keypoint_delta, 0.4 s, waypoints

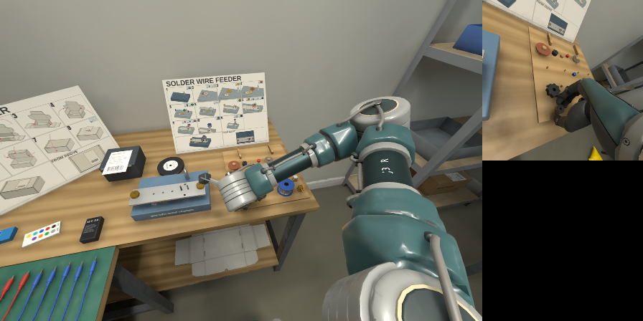R 22 532 351, 1 100 1, 43 -1 90, 21, tips 14 26 124, 24 62 126, 6 62 125, -10 41 66, -21 39 60. Base. Head -31 44. Camera 553, 0 70 72, 100 0 0

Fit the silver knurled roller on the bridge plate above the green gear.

R500501500503500505497501492t500499500i500490500m500492500r500500499l500500499 B500500500 E500500
